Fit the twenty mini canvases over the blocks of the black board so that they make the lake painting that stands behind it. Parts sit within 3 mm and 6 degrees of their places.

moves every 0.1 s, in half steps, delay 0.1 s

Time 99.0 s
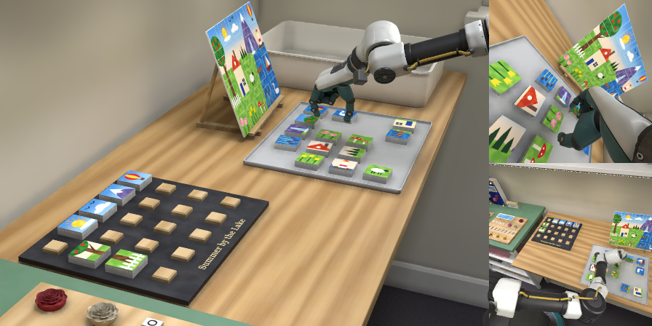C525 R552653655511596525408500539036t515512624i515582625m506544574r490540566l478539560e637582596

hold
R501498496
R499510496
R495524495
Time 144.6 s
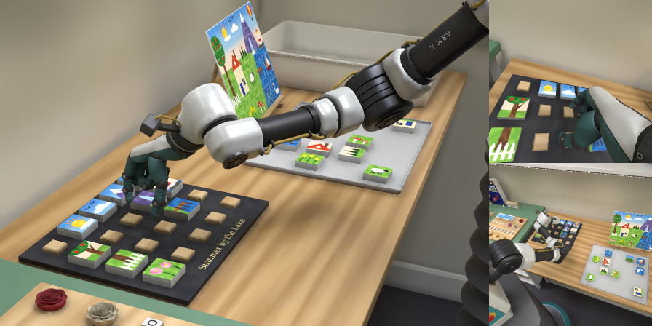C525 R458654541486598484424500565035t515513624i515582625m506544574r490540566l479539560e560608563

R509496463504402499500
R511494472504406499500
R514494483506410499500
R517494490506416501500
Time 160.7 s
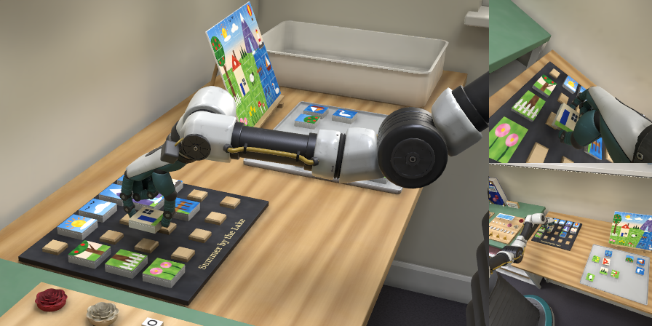C525 R462655532500600500407500538029t516516624i515577625m506545563r490543556l478541551e560605497

R497524487
R501524496
R501522496t500507499i501493499
R502516499t500502500i500498500
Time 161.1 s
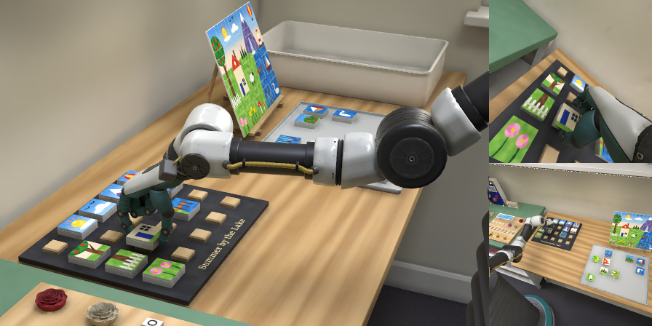C525 R461661529501600500407500537029t515517624i515577625m506545563r490543556l478542551e559604496

R502508499t500499500i500501500
R502502499t500497500i500503500
Rt500496500i500504500
hold
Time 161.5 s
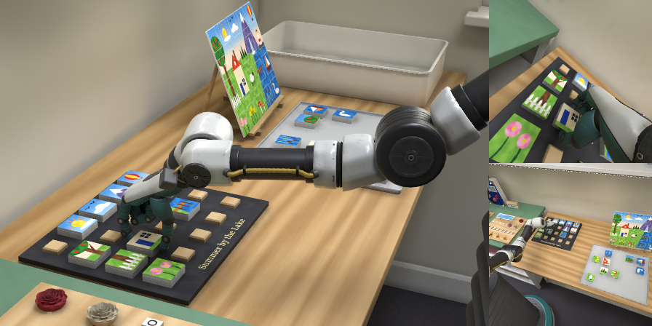C525 R461664529500600500407500537032t515515624i515579626m506545563r490543556l478542551e559604496

hold
Ri500502500
R500492498
R500484498i500502500
R500472498m500499502r500499502l500499501
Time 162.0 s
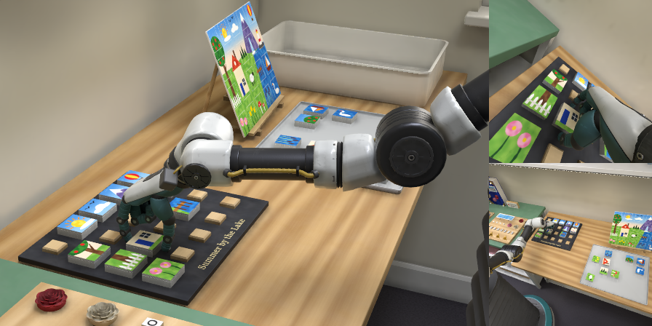C525 R461664529500600500407500537037t515512624i515582626m506545563r490543556l478542551e559604496

R503462497i500499500m500499506r500498503l500498504
R512458503500502500500i500499500r500497505l501497504
R525460514500508500500m500500506r500498506l501499505
R548470530500520500500m500500506
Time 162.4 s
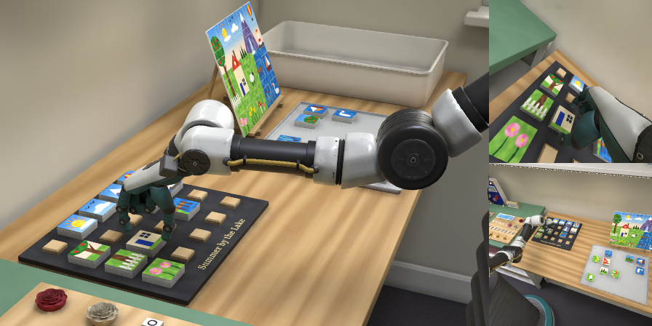C525 R461658529500600500407500537036t515512624i515582626m506544567r490541559l478540554e560605495

R571484546500530500500m500500505r500500504l500500503
R594494562500538500500
R610498572500544500500r500500502l500500502
R619498578500550498500m500500501
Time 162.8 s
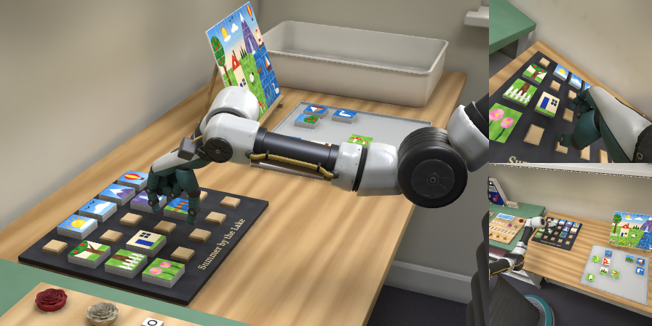C525 R474654538500600500416500554036t515512624i515582626m506543573r490540565l478539558e570614497

R619498578500550498500l501500501
R620496581500550498500
R619496578500550500500
R620496581500550500500
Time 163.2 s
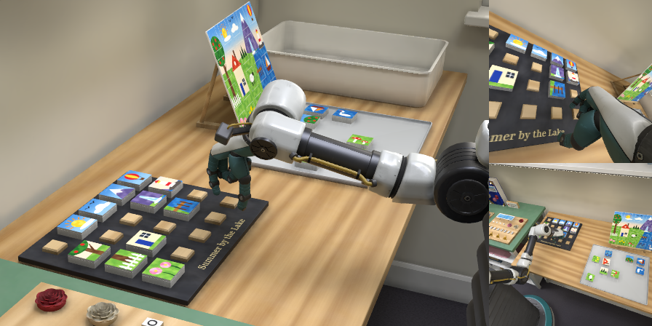C525 R498654555500600500439500579036t515512624i515582626m506543574r490540566l479539559e586622505

R619498578500550500500
R620498581500550498500
R619498578500550498500
R619496578500550498500
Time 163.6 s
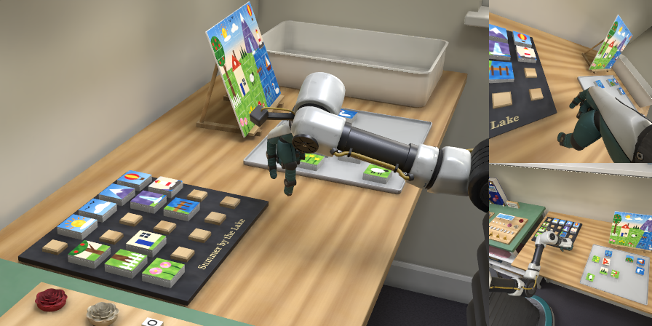C525 R522655572499600500470500595036t515512624i515582626m506543574r490540566l479539559e603624518

R619496578500550500500
R617496578500548500500
R619496578500548498500
R611500575500546498500
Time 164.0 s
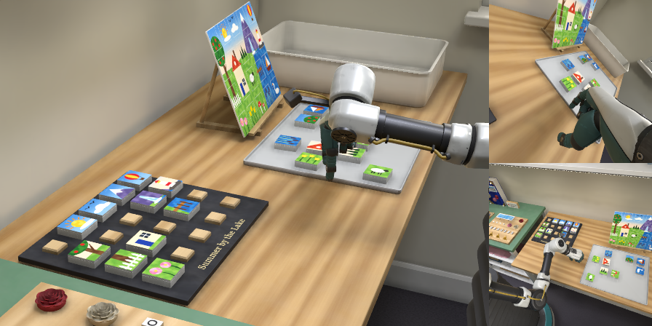C525 R546655589499600500505500600036t515512624i515582626m506543574r490540566l479539559e621617535

R601508568500544498500
R583516555500536500500
R562520540500528500500
R541518526502518500500
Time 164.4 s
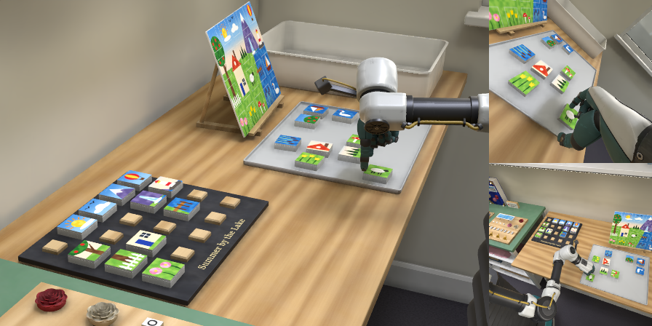C525 R567657603500600500534500594036t515512624i515582626m506543574r490540566l479539559e634605548

R519512513
R505504503500502498500
hold
hold
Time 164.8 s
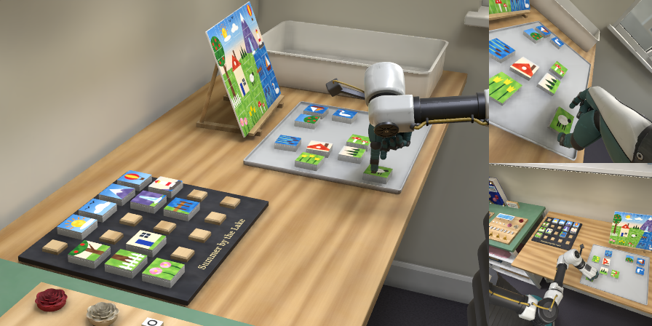C525 R572660607500600500541500591036t515512624i515582626m506543574r490540566l479539559e636602550

hold
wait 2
R497496497
hold
hold
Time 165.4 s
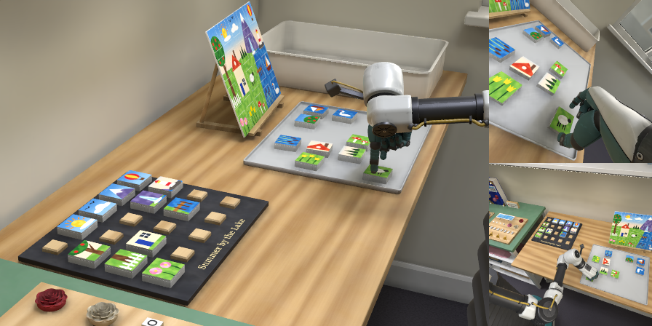C525 R572660607500600500542500591036t515512624i515582626m506543574r490540566l479539559e635603550

hold
R499508498
R499518498
R499524498
R499524498t500505500i500495500
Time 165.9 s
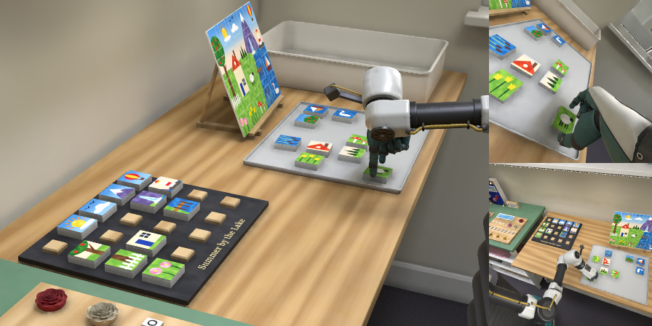C525 R572662607500600500542500591036t515512624i515582626m506543574r490540566l479539559e634605548

R499518498
Ri500495500
Rt499500500i500499500
R500498498t500510499i501489499m500500498r500500499l500500499
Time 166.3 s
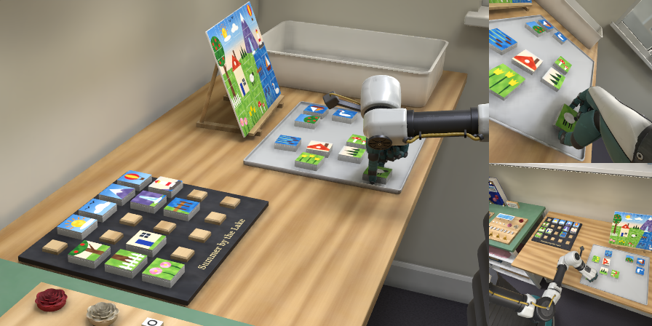C525 R572666607500600500542500591031t515515625i515578626m506543574r490540566l479539559e633608546

Rt501521496i502479496m500500497r500500497l500500497
Rt502525494i502476494m500500497
Rt502520496i502481496m500500497r500500497
R500492498t501516498i501484497m500500497r500500497l501501498
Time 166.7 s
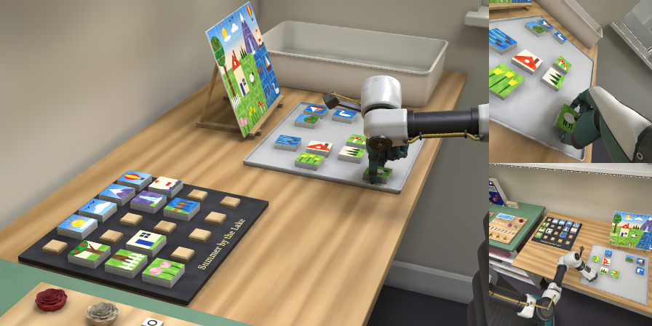C525 R572666607500600500542500591028t515517624i515576625m506544571r490540563l479539557e633608546

R499482498t501513498i502487498m500500497l501501498
R498470500t500510499i501490499m500500497r500500497l501501498
R499462498t500508499i501493499m500500497r500500497l500500498
R491458494500496502500t500507499i500494499m500500497l500500498
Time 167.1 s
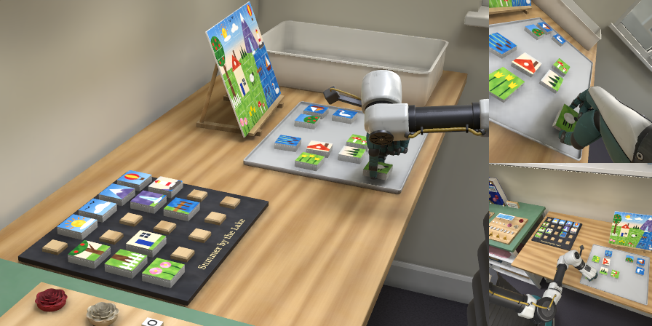C525 R572663607500600500542500591029t515516624i515576626m506544568r491540560l479540554e634606547

R473454483500490502500t500506499i500495499m500501498r499501499
R446460468500478500500m500501500r499502500l500500501
R419476451500466500500t500508499i501492499m500500501l500500501
R398490438500456500500t501511499i502489499m500500499r500502499l500501500
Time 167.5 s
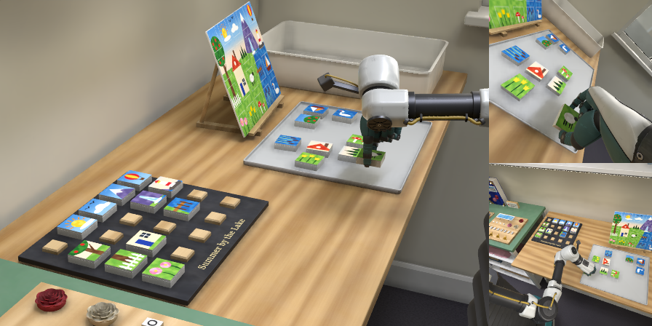C525 R565655603499600500532500595030t515516624i514577625m506544566r490541559l479540553e634604549

R385496433500450500500t501512499i502488499r500501498l500501498
R377496429500446500500i501488498m500501498
R376498426500444500500t501511499m500501498r500501498
R374498426502444500500t501510499i501490499l500500499
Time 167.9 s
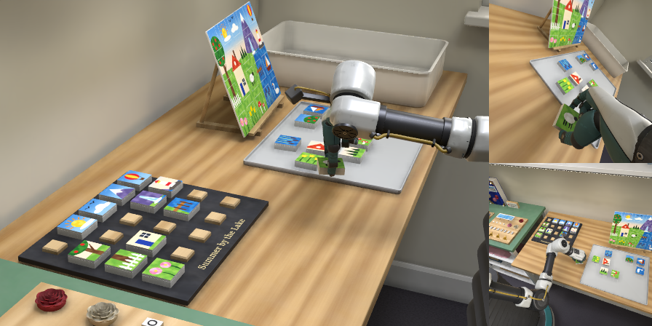C525 R541654589500600499497501600029t515516624i515576625m506545564r490542557l478541552e619617536

R376498426502446500500t501509499i501492499
R374496426500444500500t501508499
R376496426500444500500i500492499m500499501r500500501l501500501
R374496426500444502500t500507499i500493499m500499502r500499501
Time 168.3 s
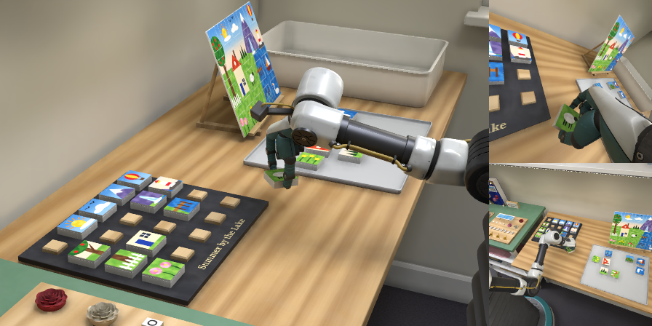C525 R516654574501600500459500591030t515516625i515576625m506545563r490543556l478541551e601622521

R376498426500446502500i501493499
R378498427500446502500r500499501
R376498426500444502500t500508499
R383498430501448502500t501509499i501491499
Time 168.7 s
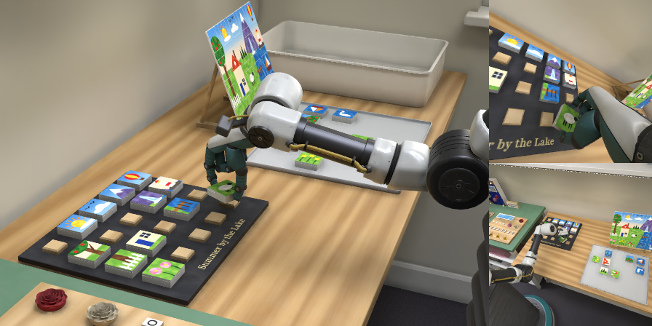C525 R490655559500600500427500569030t515516624i515576625m506544565r490542558l479541552e583619510

R396504438501452502500t501511499i501490499m500500499r499501499
R416510449500462500500l500500499
R441512463500472500500m500501498r500501498
R465510475500482502500t500509499
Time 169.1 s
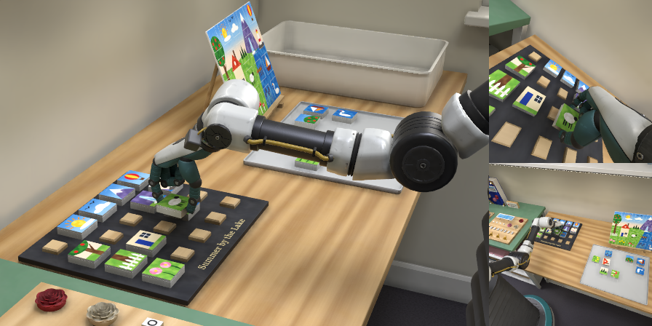C525 R470656547501600500410500543029t515516624i515577626m506544564r490543557l478541552e567610505

R484506488500492502500t500508499i500491499
Rt500507499i500492499m500500501r500500501
R500498498l500500501
Rt500507499i501493499m500499502
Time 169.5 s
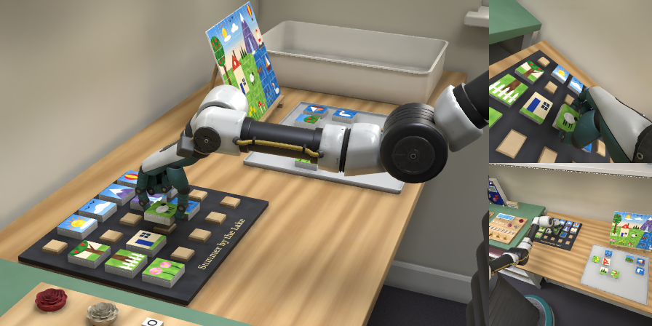C525 R466658544500600500407500538030t515516624i515577626m506545563r490543557l478541551e563606505

Rm500499502r500499501l501499502
Rt500507499r500499501
Rt501508499i501492499
Rt501509499i501491499
Rt501510499i501490499m500501499r500501499l500501499
R504494499t500510499m500501498r499501498
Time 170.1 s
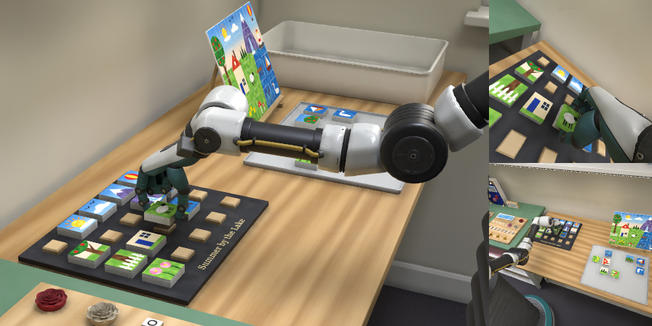C525 R466658544500600500408500538029t515516624i515576625m506544566r490542558l479540553e563606505

Rl500501498
Rt500509499i501491499
Ri501492499
Rt501508499
Ri500493499m500499501r500500501l500500501
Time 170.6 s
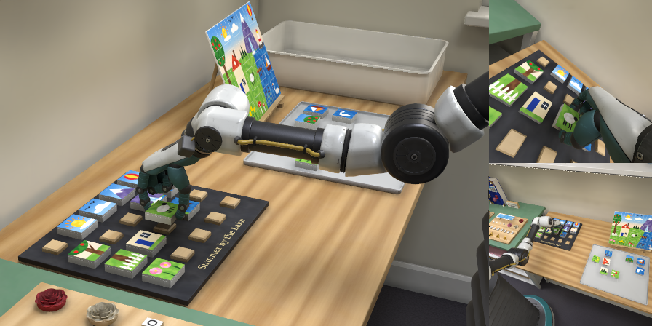C525 R467658545500600500408500538030t515516624i515576626m506545564r489543556l478542551e563607505

Rt500507499
hold
hold
R503506495
R503516495502500500500t501508499i501492499
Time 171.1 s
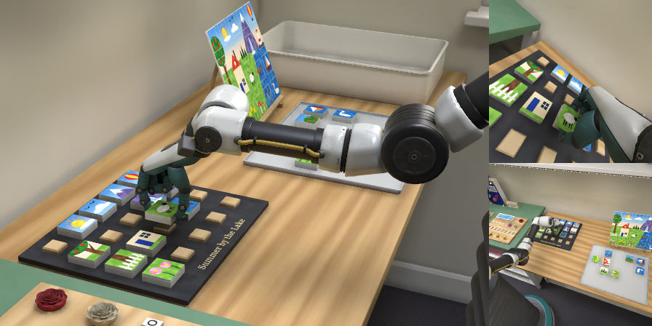C525 R467658545500600500408500538030t515516624i515577626m506544565r490543557l478542552e563607505

R503524495
R501524496t501507499i501494499
R501518496t500502500i500498500
R500510498t500499500i500501500
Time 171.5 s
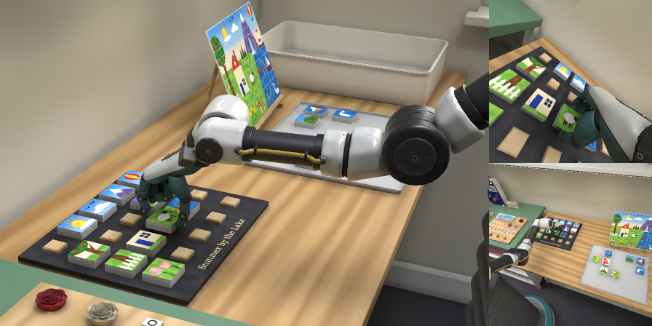C525 R467662544500600501408499538030t515516624i515577625m506544565r490543557l478542552e563607504

Rt500496500i500503500
Rt500496500i500504500
hold
Rt500499500m500499504r500500502l500500501
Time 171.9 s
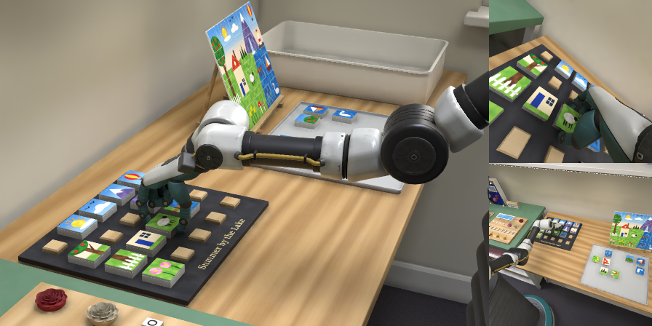C525 R467664544500600501408499538034t515513624i515580626m506544565r490543557l478542552e563606504

Ri500501500m500500506l501498505
R503490497m500500506r501497504
R503482497m500500505r500498504l500499502
R501470496r500500503l500500502
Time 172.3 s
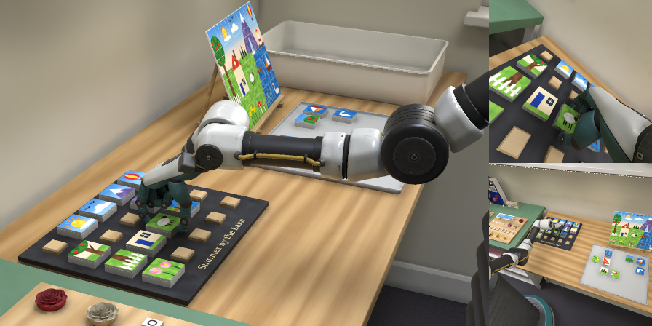C525 R467664544500600501408499538036t515512624i515582626m506544570r490542560l478540556e563607504

R500462498m500500503r500501503
R509460506r500500502
R524464520r500499503l501500501
R544474540502500499500l501500501
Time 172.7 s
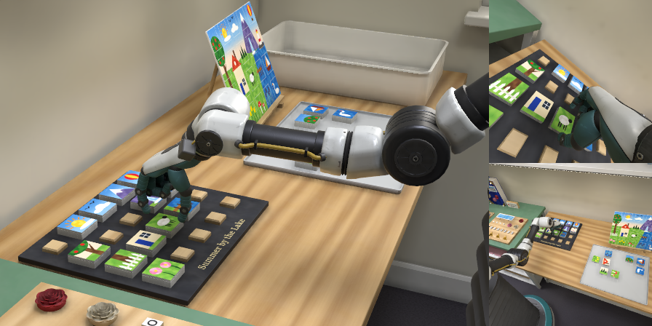C525 R467657545499600501408499538036t515512624i515582626m506544574r490541564l478540558e564607504

R563484561505500497500
R580494575507500498500l500499501
R592496588507502498500
R597496592507502498500
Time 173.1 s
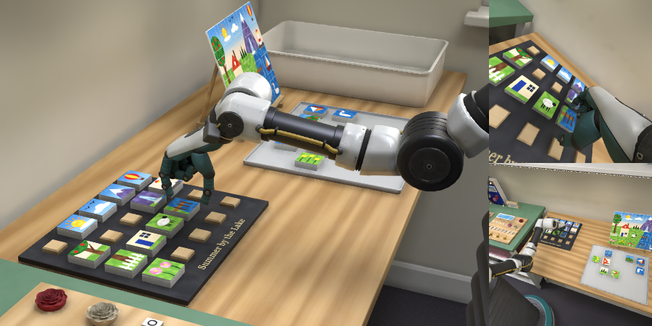C525 R478655556501600504408499538036t515512624i515582626m506544574r490540566l479540559e573613512

R598496594507500496500
R597496594507500496500
R597496594507500496500
R597496594507502498500
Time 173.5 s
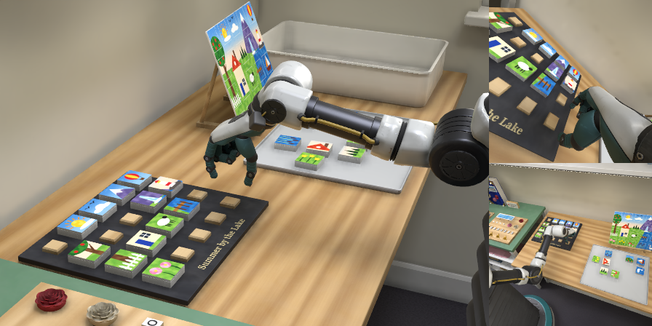C525 R498655576503600509408499539036t515512624i515582626m506544574r490540566l478539559e589616526

R598496594507502498500
R598496594507502498500
R597496594507500496500
R598496594507500496500
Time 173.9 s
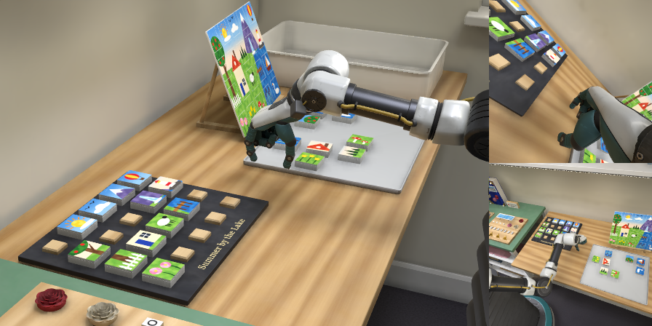C525 R517655596505599513408499540036t515512624i515582626m506544574r490540566l478539559e607612541

R597496594507500498500
R597496594507502498500
R597496594507502496500
R598496594507502496500
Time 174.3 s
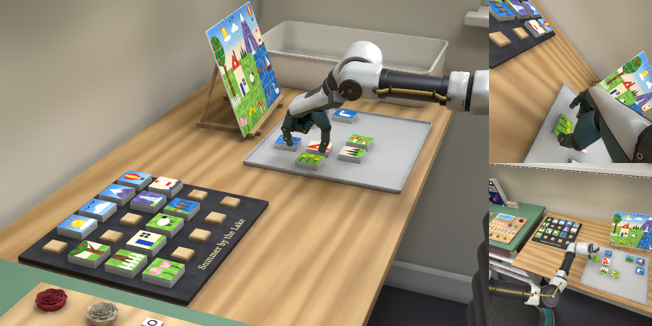C525 R537654616507598518408499540036t515512624i515582626m506544574r490540566l478539559e622600554

R598496594507500496500
R594500589507500498500
R585510582507500498500
R570518567505502497500
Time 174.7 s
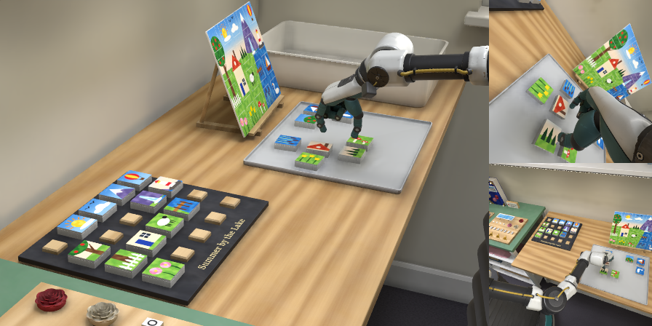C525 R556655636510597522408500540036t515512624i515582626m506544574r490540566l478539559e629589561

R550522547505502497500
R533518527
R516510510
R506500501
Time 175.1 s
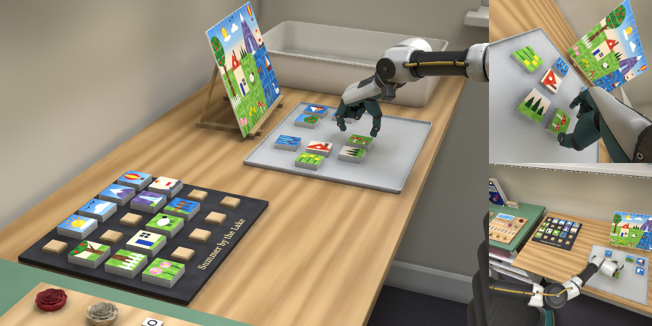C525 R567659648511596525409500541036t515512624i515582626m506544574r490540566l478539559e625589561

hold
hold
hold
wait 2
R500494492
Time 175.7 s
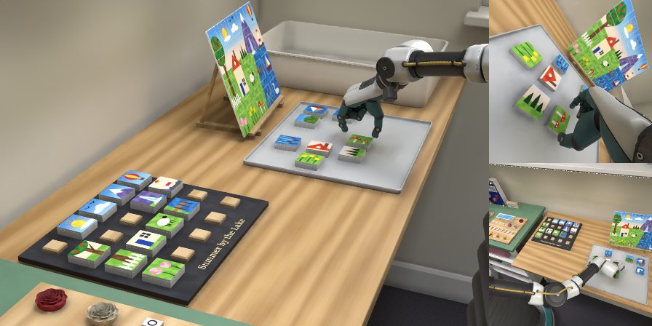C525 R568660649511596525409500541036t515512624i515582626m506544574r490540566l478539559e624589561

hold
R499494494
hold
hold
hold
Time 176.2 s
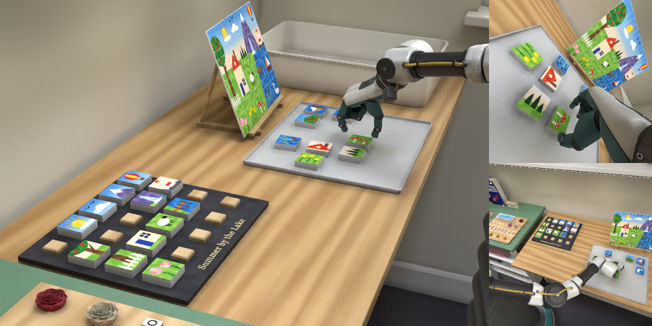C525 R568660648511596525409500541036t515512624i515582626m506544574r490540566l478539559e624589561

R504506493
R504516491
R504524493
R501522496t500505500i500495500
R499516494
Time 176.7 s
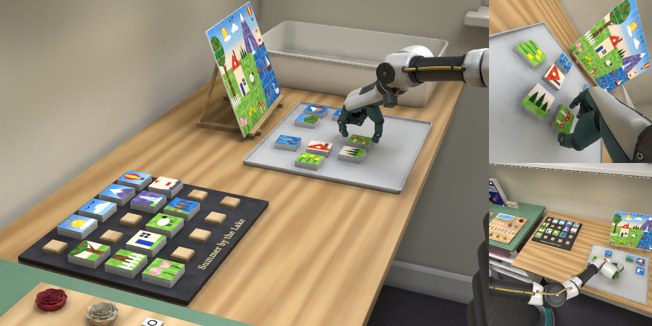C525 R568663648511596525409500541036t515512624i515582626m506544574r490540566l478539559e623591560

R499504494t500505500i500495500
R501496496t500504500i501495500
Rt501514498i502486497m500500498r500500498l501501498
Rt502523496i503477495m500500497r500500497
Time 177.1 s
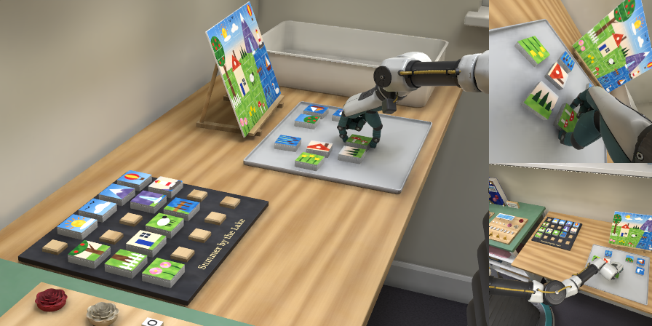C525 R568666648511596525409500541030t515515624i515578626m506544574r490540566l478539559e620593559

R501496494t501521496i502479496m500500497l501501497
Rt501520496i501482496m500500497r500500497
R501490494t501516497i501485497m500500497r500500497l500500498
R501480496t501513498i501488498m500500497l500500498
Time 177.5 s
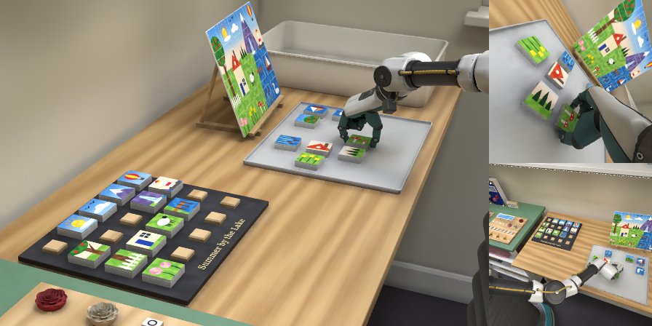C525 R568666648511596525409500541028t515517624i515576625m506544571r490540563l479540556e620593559

R501470496t501511499i502489499m500500497r500500497l500500498
R501460496t501510499i501490499m500500497l500501498
R495456486500496500500t501509499i501491499m500500497r500501497l500501498
R482450471500490500500t501508499i501492499m500500497l500501498
